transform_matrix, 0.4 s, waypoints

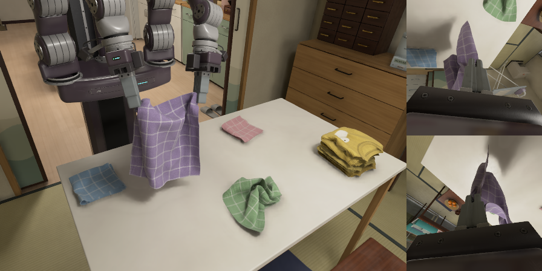R 511 -90 1107, 34 5 -94, -82 50 -27, 3. L 525 92 1079, 33 -29 -90, 94 15 30, 2. Base. Camera 1105 -288 1420, -69 47 -56, 54 84 4
right matrix: -0.457 -0.822 0.339 0.511 -0.863 0.502 0.053 -0.090 -0.214 -0.268 -0.939 1.107; gripper: 0.003
left matrix: -0.048 0.942 0.333 0.525 0.947 0.149 -0.285 0.092 -0.318 0.302 -0.899 1.079; gripper: 0.002
base: 0.000 0.000 0.000

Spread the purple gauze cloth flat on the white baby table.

right matrix: -0.287 -0.890 0.354 0.512 -0.945 0.323 0.044 -0.084 -0.153 -0.322 -0.934 1.097; gripper: 0.006
left matrix: 0.012 0.941 0.339 0.522 0.962 0.082 -0.262 0.108 -0.274 0.329 -0.904 1.085; gripper: 0.003
